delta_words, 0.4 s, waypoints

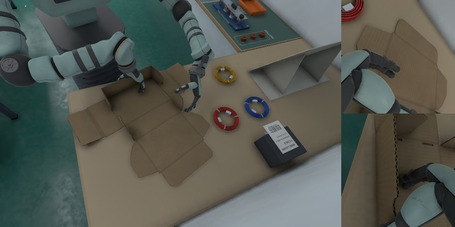R -110 592 472, -44 90 6, 89 45 -12, 81, tips 13 -9 104, 18 89 104, 4 88 106. L 103 540 371, -75 14 -65, -56 -66 50, 74, tips 13 4 104, 18 -83 105, 3 -82 105. Base. Camera 628, 9 86 50, 99 -10 0

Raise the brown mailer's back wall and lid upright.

R left 1 down 7 near 2 tipaway 1 tipleft 1t498504500i500500500m499516496 L right 2 down 3 near 2 tipaway 0t500500500i500500500m500500500 B500500500
